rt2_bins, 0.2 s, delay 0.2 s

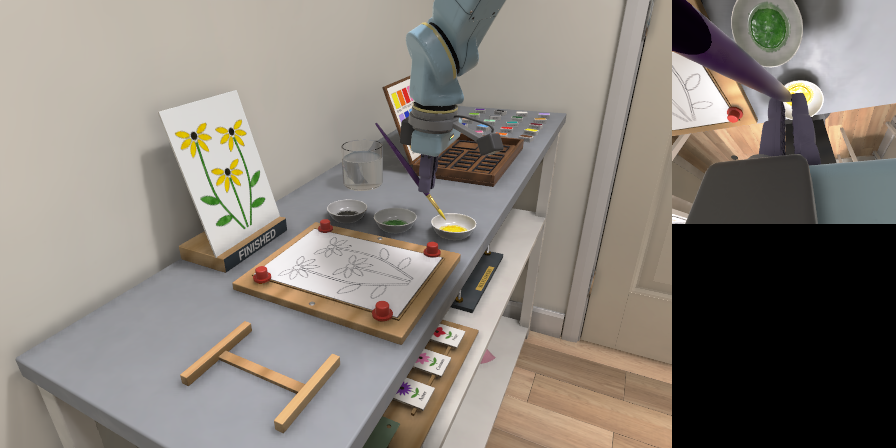R 549 9 83, 8 -1 -100, 1 -100 1, 7. Camera 304 664 355, 48 -76 -44, -86 -51 -5

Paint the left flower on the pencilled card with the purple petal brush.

0 151 161 130 128 129 128 255
